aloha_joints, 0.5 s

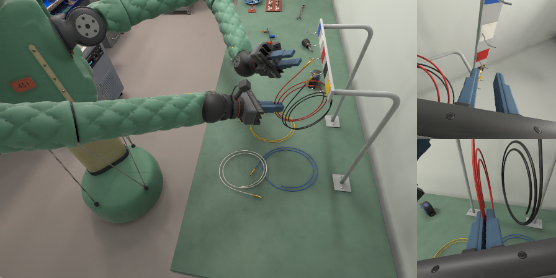R joints 105 -13 -114 76 2 -20 -72, 783 551 229, 45 86 -25, 89 -43 13, 2. L joints 24 90 -35 115 -63 -48 28, 754 618 350, 86 2 51, -45 -43 78, 24. Torso joints 598. Camera 1102 114 764, -54 30 -79, 60 79 -11
[0.424, 1.570, -0.611, 2.007, -1.108, -0.843, 0.493, 0.21, 1.832, -0.220, -1.997, 1.335, 0.030, -0.349, -1.249, 0.02, 0.598]

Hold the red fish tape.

[0.389, 1.669, -0.655, 2.061, -1.112, -0.938, 0.557, 0.21, 1.820, -0.230, -1.995, 1.317, 0.032, -0.354, -1.246, 0.00, 0.598]
